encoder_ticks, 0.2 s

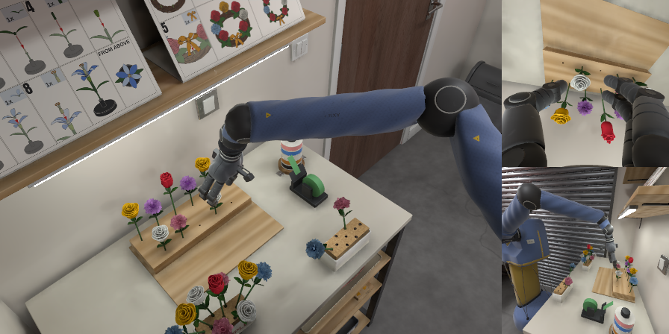R joints 119 7 -119 73 -59 23 49, 972 88 207, 26 14 -95, -38 93 3, 62, tips 0 -43 177, 15 42 178, -15 42 178. Torso joints 614. Base. Camera 176 380 1156, 62 -31 -72, -50 -86 -6
3398,2128,690,2882,1380,2310,2608,62,0,-43,177,15,42,178,-15,42,178,614,0,0,2048

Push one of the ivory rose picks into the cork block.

3370,2112,684,2831,1394,2305,2591,63,0,-43,177,15,42,178,-15,41,178,614,0,0,2048
